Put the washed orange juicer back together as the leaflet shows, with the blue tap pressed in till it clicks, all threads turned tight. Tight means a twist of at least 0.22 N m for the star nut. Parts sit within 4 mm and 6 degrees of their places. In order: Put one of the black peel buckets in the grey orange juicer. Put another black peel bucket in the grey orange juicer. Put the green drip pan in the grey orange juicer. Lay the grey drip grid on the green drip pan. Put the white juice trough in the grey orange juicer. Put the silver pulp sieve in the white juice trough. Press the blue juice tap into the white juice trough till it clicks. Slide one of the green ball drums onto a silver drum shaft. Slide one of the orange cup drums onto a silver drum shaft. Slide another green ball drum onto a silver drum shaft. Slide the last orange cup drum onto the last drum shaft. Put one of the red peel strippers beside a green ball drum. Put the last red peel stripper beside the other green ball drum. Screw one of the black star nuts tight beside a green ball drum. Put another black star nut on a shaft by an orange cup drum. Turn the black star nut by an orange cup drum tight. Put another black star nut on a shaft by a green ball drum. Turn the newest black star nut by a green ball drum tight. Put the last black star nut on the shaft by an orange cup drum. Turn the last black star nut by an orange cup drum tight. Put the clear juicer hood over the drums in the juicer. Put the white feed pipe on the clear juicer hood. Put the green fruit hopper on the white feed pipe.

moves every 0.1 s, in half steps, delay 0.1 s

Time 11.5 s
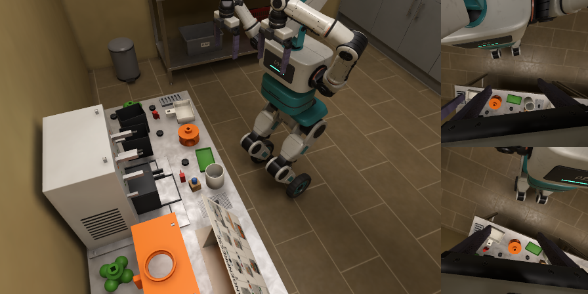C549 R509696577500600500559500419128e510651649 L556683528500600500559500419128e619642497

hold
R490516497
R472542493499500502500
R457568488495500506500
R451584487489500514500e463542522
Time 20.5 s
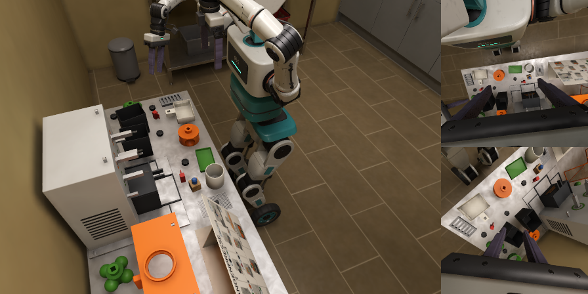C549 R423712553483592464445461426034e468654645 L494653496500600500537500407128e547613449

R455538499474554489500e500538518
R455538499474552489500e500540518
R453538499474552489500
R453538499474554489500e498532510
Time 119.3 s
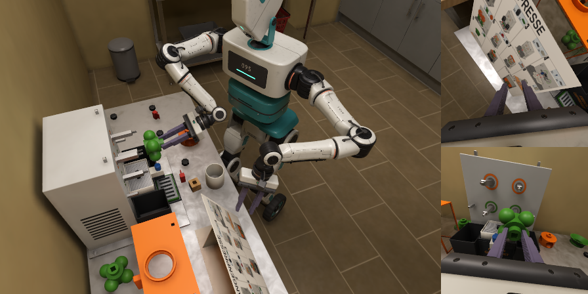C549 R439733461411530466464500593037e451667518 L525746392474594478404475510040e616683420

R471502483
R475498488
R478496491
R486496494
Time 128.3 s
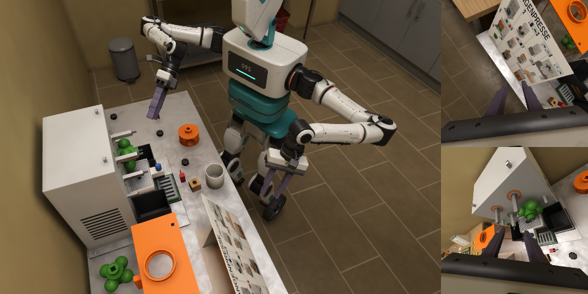C549 R439698466466572440500564577052e426663572 L546725396474594478404475510040e634679430

R521516581541484497500e501496510
R524512579538482497500e501494510
R525508575534482496500e501494510
R526504569531482496500e501496507
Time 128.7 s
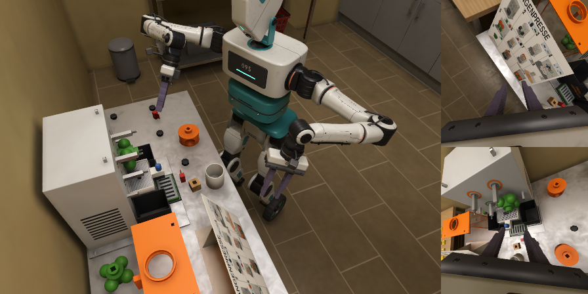C549 R444702484473588460490539591052e426663575 L546725396474594478404475510040e634679430

R523502563530480494500e501498504
R520500557526480495500e501498504
R519496550523482495500
R517496545519486496500
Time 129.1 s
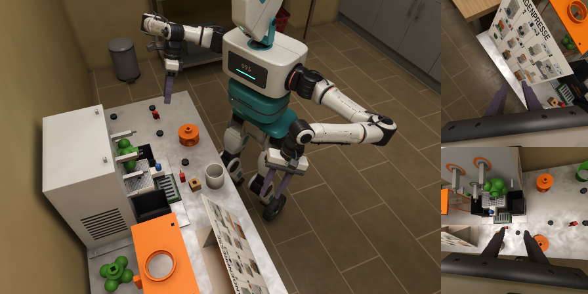C549 R448702496481594474478522595052e426662576 L546725396474594478404475510040e634679430

R514496536516488496500
R510496529513488496500
R508498520509492498500
R504498513504496499500
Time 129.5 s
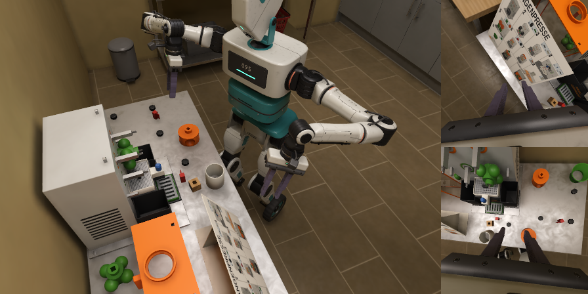C549 R451701505486598484468511594052e426662577 L546726396474594478404475510040e634679430

hold
R501500501
hold
hold
R494504500500500500512
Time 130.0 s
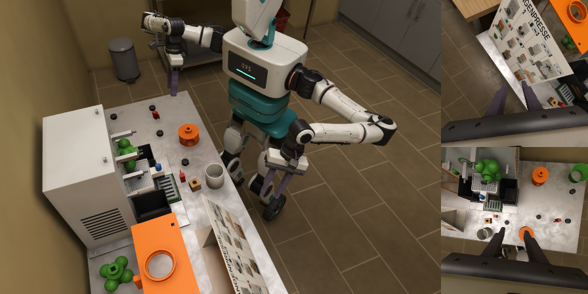C549 R452701507486598485467510594052e426662577 L546726396474594478404475510040e634679430

R473520498e499506517
R448538497e499512531
R422552496
R407564494500500500500
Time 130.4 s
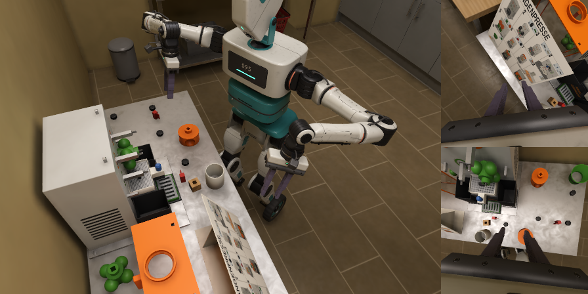C549 R444706506486598485467510594056e426665583 L546725396474594478404475510040e634679430

R398570493
R393572493
R393572493
R391572494
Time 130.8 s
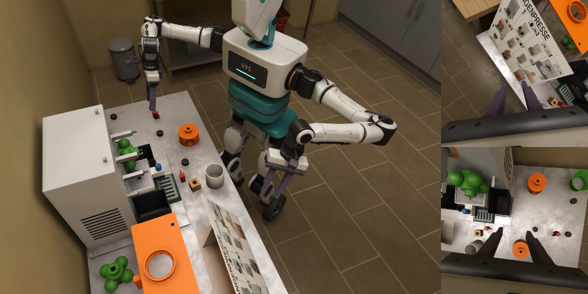C549 R421722505487598486467509594064e425674587 L546726396474594478404475510040e634679430

R391572494500500506500
R390570493502502509500
R391570492502502509500
R391572492501502510500
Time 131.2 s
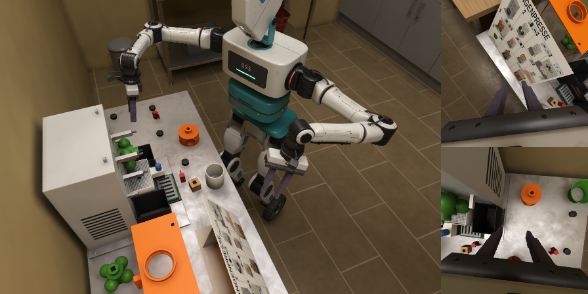C549 R398738503484598488467507594064e424679584 L546725396474594478404475510040e634679430

R390572493502502511500
R393572493502502511500
R401570490501500510500
R410566491501500510500
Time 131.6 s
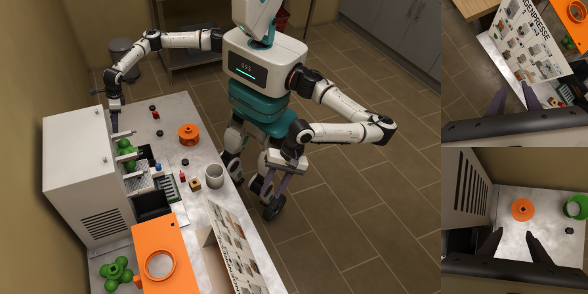C549 R374754502478597490468503595064e424686574 L546725396474594478404475510040e634679430

R425554493500502508500
R445542494500502508500
R463528493
R478518493
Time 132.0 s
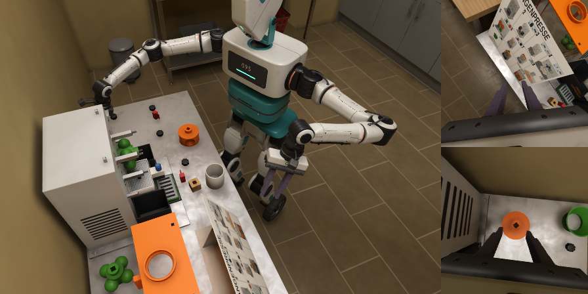C549 R360765502473596491469500595064e425691564 L546725396474594478404475510040e634679430

hold
hold
hold
R500500500
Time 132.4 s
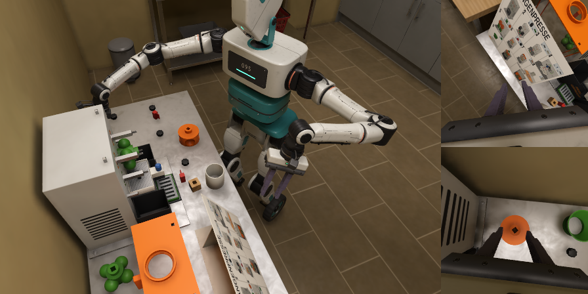C549 R358767501473596491469500595064e425691563 L546725396474594478404475510040e634679430

hold
hold
R496522501
R493546501500498500500
R492556500
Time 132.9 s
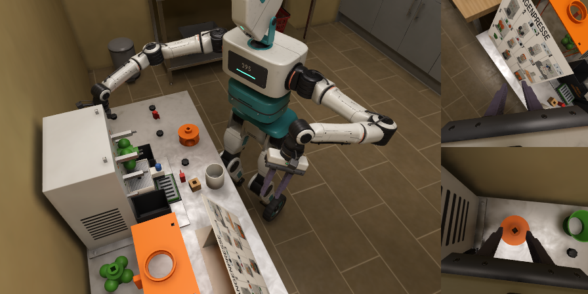C549 R357768501472596491469500595064e426692563 L546725396474594478404475510040e634679430

R492550500501498501500
R496542498
R496532498
R497518500
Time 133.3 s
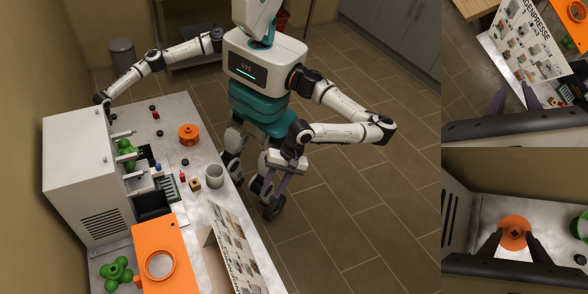C549 R356780501472596491467499594064e428698557 L546726396474594478404475510040e634679430

hold
hold
R500500500500500500460
R500500500500500500460
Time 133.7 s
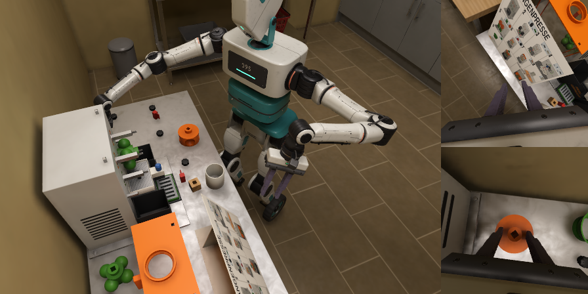C549 R356782501472596491467499594064e428699556 L546725396474594478404475510040e634679430

R500500500500500500460
hold
R500500500500500500460
R500500500500500500490
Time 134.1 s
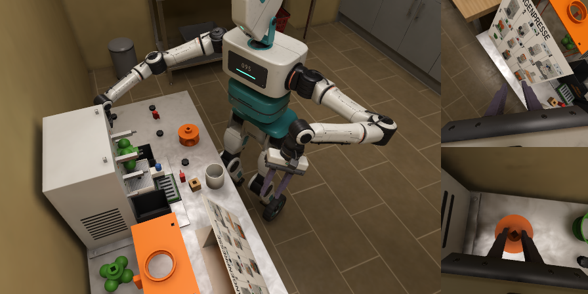C549 R356782501472596491467499594038e428699556 L546726396474594478404475510040e634679430

R500500500500500500490
R500500500500500500490
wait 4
R506472503e489478521
R514442506
R529412508
R549398509
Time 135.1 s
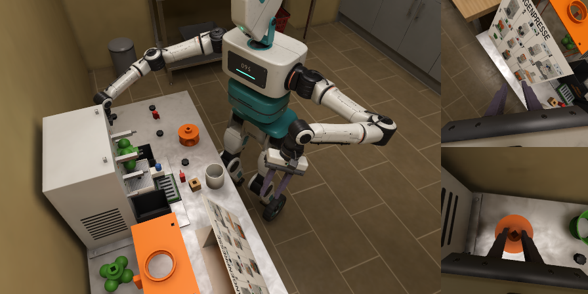C549 R358774502472596491467499594038e425692565 L545726396474594478404475510040e634679430

R565394503
R578396496
R590402485e497456535
R594410478e498462518
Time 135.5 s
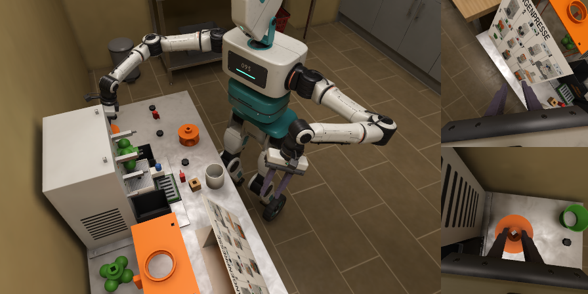C549 R370755503472596491467499594038e424685575 L546725396474594478404475510040e634679430

R599418471e500468500
R603424467e500468489
R608430460
R608434455
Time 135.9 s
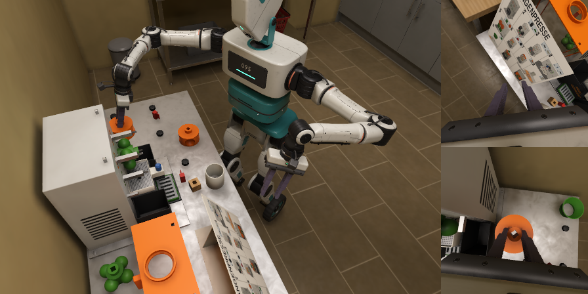C549 R395735496472596491467499595038e424676575 L546726396474594478404475510040e634679430

R607438450498498504500
R605444449498494513500
R600448446497484530500
R594450443497476547500e519462423
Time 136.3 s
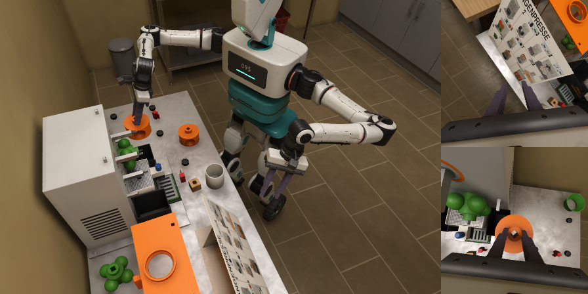C549 R417723486465593489464497593038e425671563 L546725396474594478404475510040e634679430

R590454438497472552500e529456411
R590456436497472552500e542446401
R590458433497472552500
R592460431495472554500 L500500500501500501500
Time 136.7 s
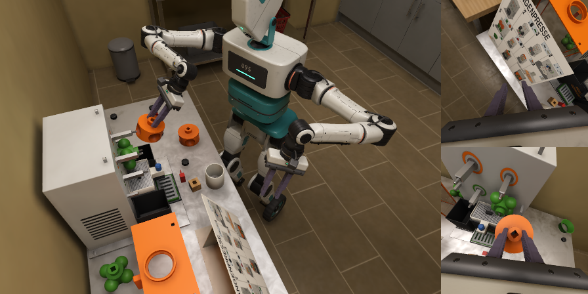C549 R437713472434572477450482585038e434660541 L546725396474594478404476510040e634679430

R593464427495472554500
R594466424495472554500
R592472420495472554500
R591476416495470554500
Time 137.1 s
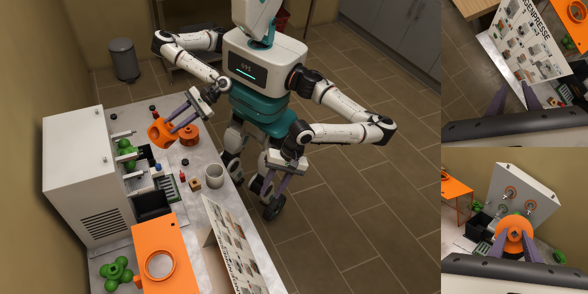C549 R458706456418540459445462574038e455656518 L546726396473594479404475510040e634679430

R590482411496470555500
R572488428497476544500
R537494463498488521500
hold
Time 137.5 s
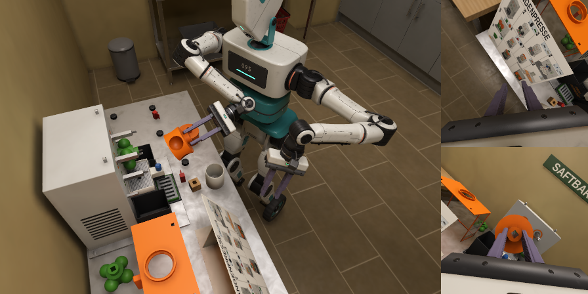C549 R475703439418509443448445566038e473657507 L546726396473594479404475510040e634679430

hold
hold
R471504492500500506500
R441510486501502513500
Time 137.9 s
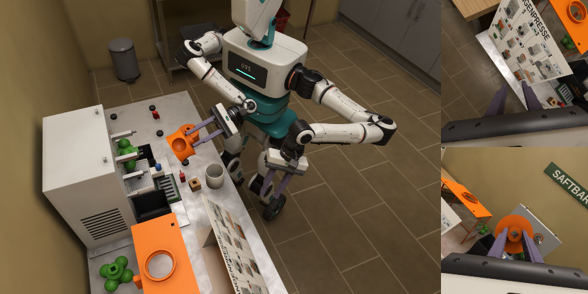C549 R474703439419509442448445565038e472657507 L546726396473594479404475510040e634679430

R424512486500504527500
R426508484500504541500
R440506485501504543500
R451504488502504534500e499538490
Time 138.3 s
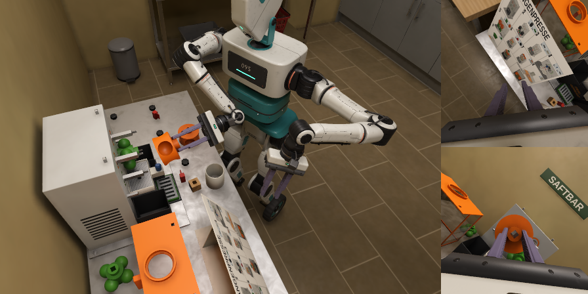C549 R458706435417490444463434566038e472661506 L546726396473594479404475510040e634679430

R468500492501504521500e490534495
R480498496499502514500e489524500
R492496500
hold
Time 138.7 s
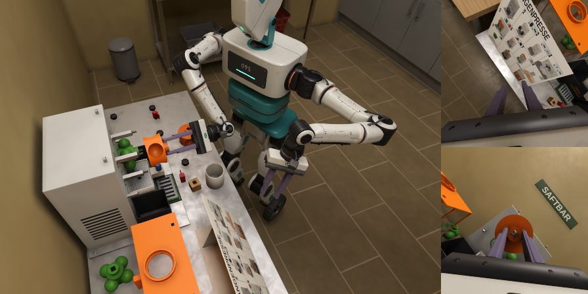C549 R452706434419479446475429566038e470666506 L546726396473594479404475510040e634679430

hold
hold
hold
R487498495500500500500e487510504
R473498492e471516510
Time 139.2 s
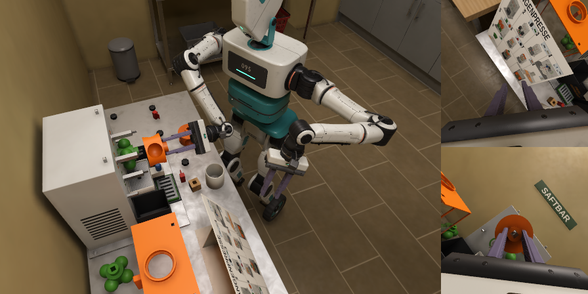C549 R452706434419479446475429566038e469666506 L546726396473594479404475510040e634679430

R471498492500500500500e474514510
R476498492e480514508
R479496492e483510508
R480496494e488508505
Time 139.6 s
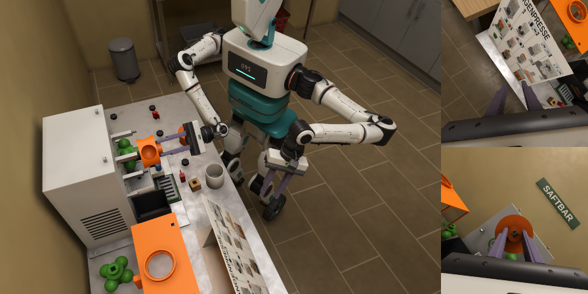C549 R446706431418480446474429566038e463669509 L546725396473594479404475510040e634679430

R489498497e491512502
Re497506500
R500498500498500504500
hold
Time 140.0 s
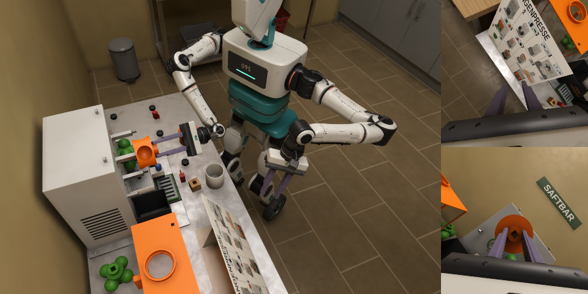C549 R443706431418480446474429566038e462670509 L545725396473594479404475510040e634679430

hold
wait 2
R501496501
R503494500
hold
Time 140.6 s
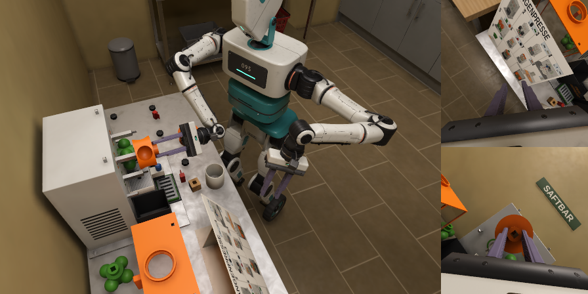C549 R444706431419479446474429566038e462670509 L546726396473594479404475510040e634679430

hold
hold
R480494494e487510507
R461494484e473520514
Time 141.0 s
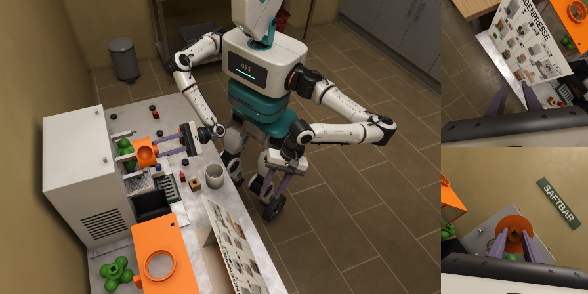C549 R443706430419480446474429566038e460671510 L546726396473594479404475510040e634679430

R447494481e477514513
R448494482e484510509
R458494484e481514512
R464492487e483516511
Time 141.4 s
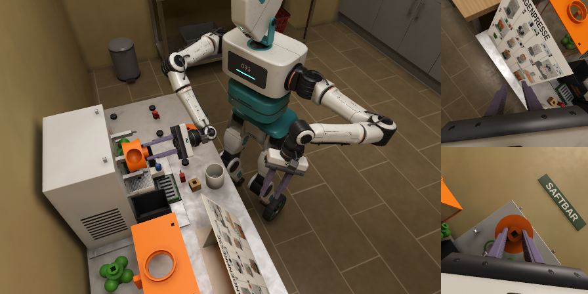C549 R434706427419479445474429565038e457673512 L545726396473594479404475510040e634679430

R472492490e488510508
R479492492
R489492497
hold
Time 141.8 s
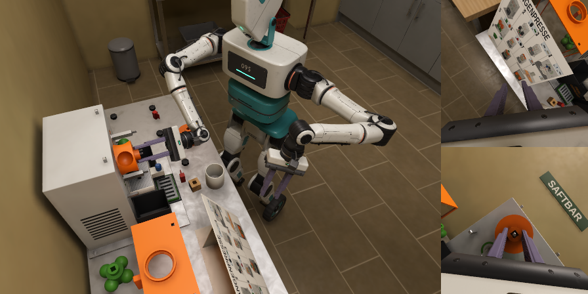C549 R428706424419479446474429565038e454675514 L545726396473594479404475510040e634679430

hold
R500496500499500501500
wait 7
R500496500499500501514
R500500500500500500500
hold
hold
L500500500
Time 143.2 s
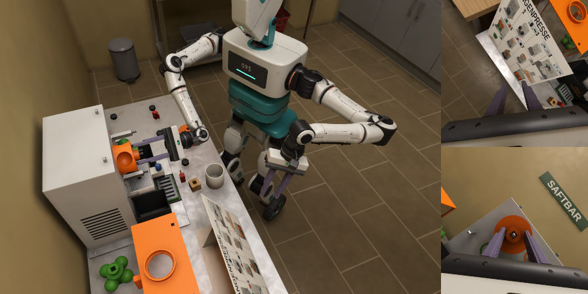C549 R428705424419479446474429566052e454675514 L546725396473594478404475510040e634679430

R514506509500500500500 L494494514501500499500
R536508524500500503500 L483482535503500497500
R542512540507500493500 L469476558503500494500
R532516555516500479500 L460478578505498493500
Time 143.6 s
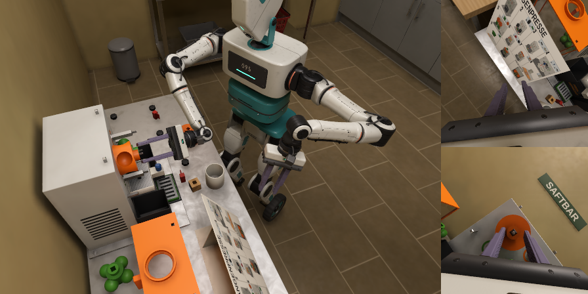C549 R433707428419479445474428565052e454675514 L543723401475595480403476509040e633679429

R520514572524500467500 L454484592505498490500
R516516586529498457500 L451492600506500489500
R516516594532498452500 L452496596506500492500e420480470
R516516597533500450500 L458498585505500493500
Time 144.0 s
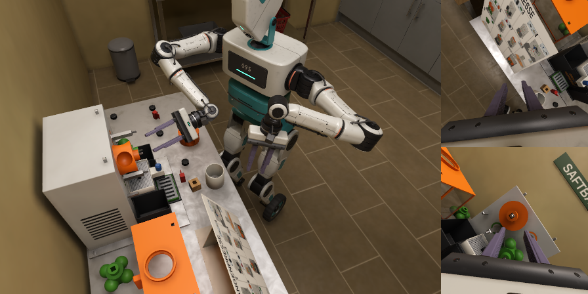C549 R438711447419517444451428549052e442664528 L532720424482597483402483508040e615675420

R519516600534500452500 L466502569505500493500
R520518601534498452500 L472504556504500496500
R520518601533498450500 L480504540503500497500
R521518603535498449500 L488502525
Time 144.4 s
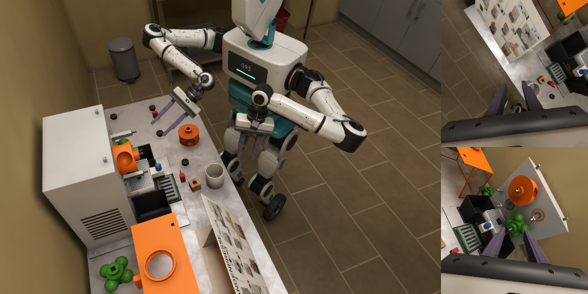C549 R442714469434557452426440531052e431659549 L526721437486598485401487507040e602673417

R524518603535498449500 L492500512501500499500
R526518604533500450500
R526516599533500453500 L500500500
R526514590530498456500e493508578
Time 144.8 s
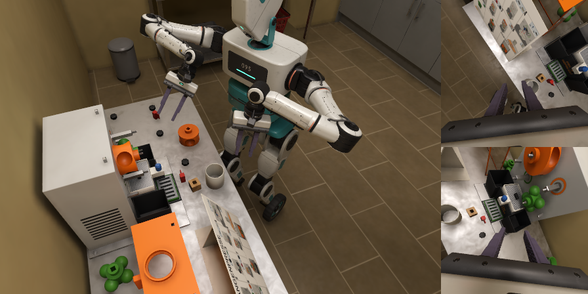C549 R446717488457584467410461520052e427659566 L525721438487598486401488507040e600673417

R524514576526498463500
R520512560521500470500
R514508544515500478500
R509506527509500486500
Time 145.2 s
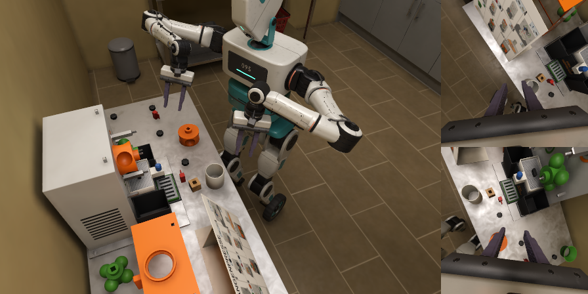C549 R451720504482597483402484513052e426662581 L525721438487598486401487507040e600673417

R505504514505500493500
R501502504503500497500
R500500500
hold
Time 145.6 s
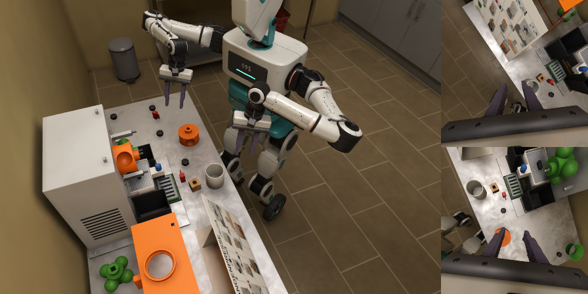C549 R452720506485598485402487513052e426663582 L525721438487598486401487507040e600673417

hold
hold
hold
R497502500
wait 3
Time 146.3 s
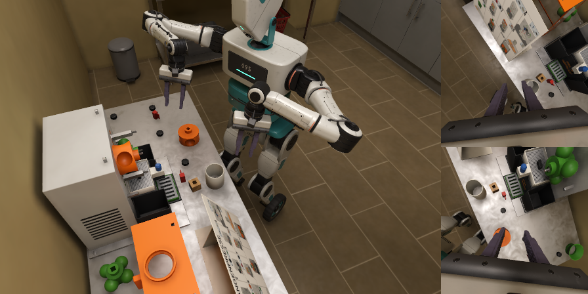C549 R452721506485598485402487513052e426663582 L525721438487598486401487507040e600673417

B497500505
B489500517
B479499533
B469499547
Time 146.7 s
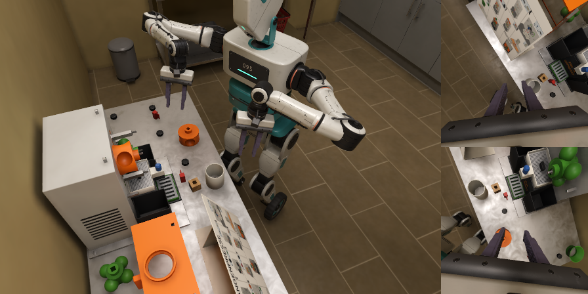C549 R454721505486598485401487509052e426663580 L530721439487598485401488504040e604673419

R503498500 L504498502 B461498558
B457498565
R503498500 L503498500500498500500 B456497568
B458497565
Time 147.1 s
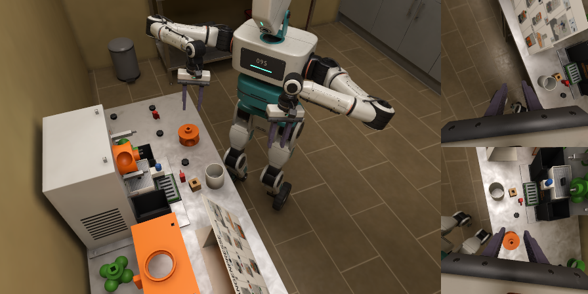C549 R477721501489598482402487489052e434663568 L565721452490598483402487483040e643673450

L498500501500500500500 B463498558
B470499547
R497502499 B479499534
B489499517
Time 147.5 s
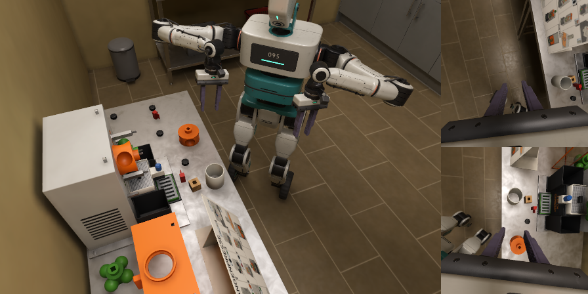C549 R492720501491598481404487475052e439663561 L586721465493598482406487469040e661673471

hold
R496502499 L495502498
hold
hold
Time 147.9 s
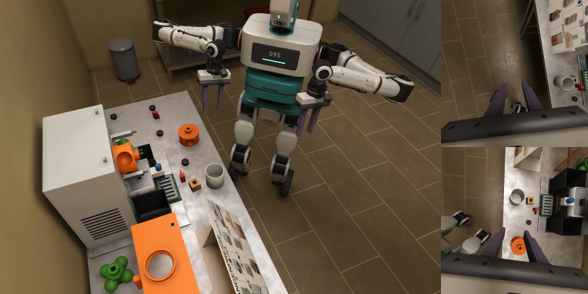C549 R493721501492598481404487474052e440663561 L587721467493598482406487468040e665673476

hold
hold
hold
B503500504
B510500514
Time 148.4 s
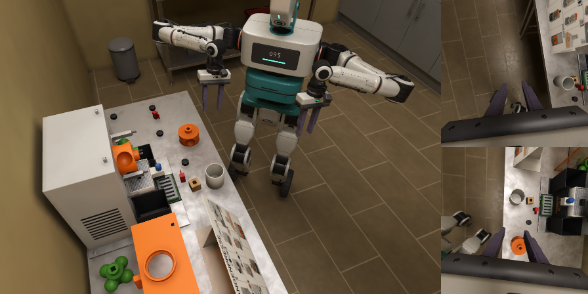C549 R493721501492598481404487473052e440663561 L587721467493598482406487468040e665673476

B520500527
R501502496 B530501540
L501502497 B539502552
B546503561
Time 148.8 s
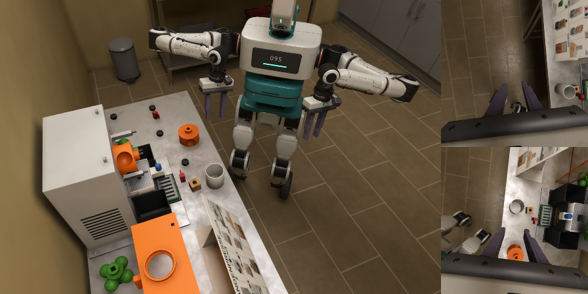C549 R497721484494598480407487465052e439663543 L594721459495598481410487459040e669673476

R501500498 B551503568
R502500498 B554503572
L502500500 B555504574
B554504573
